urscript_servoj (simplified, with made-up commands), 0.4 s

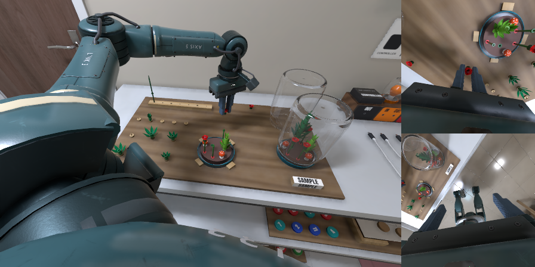R joints 154 13 -126 72 -28 100 -136, 408 -85 1274, 0 0 -100, 0 -100 0, 110. L joints 105 61 -110 93 -83 83 -75, 482 357 938, 1 0 -100, -96 27 -1, 16. Torso joints 365. Base. Head 47 44. Camera 86 60 1296, 49 52 -70, 73 -69 0
right: servoj([2.6945, 0.2241, -2.1939, 1.2649, -0.4951, 1.7519, -2.3669])
right: rq_move(0)
left: servoj([1.8411, 1.0605, -1.9194, 1.6210, -1.4514, 1.4488, -1.3162])
left: rq_move(217)
set_torso([0.365])
set_base([0.000, 0.000, 0.0000])
set_head([0.8161, 0.7701])

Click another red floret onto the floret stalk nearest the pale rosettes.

right: servoj([2.6939, 0.2237, -2.1942, 1.2641, -0.4958, 1.7516, -2.3671])
left: servoj([1.8919, 1.1253, -1.9051, 1.8885, -1.4530, 1.4883, -1.1106])
left: rq_move(226)
set_base([0.000, 0.000, 0.0001])
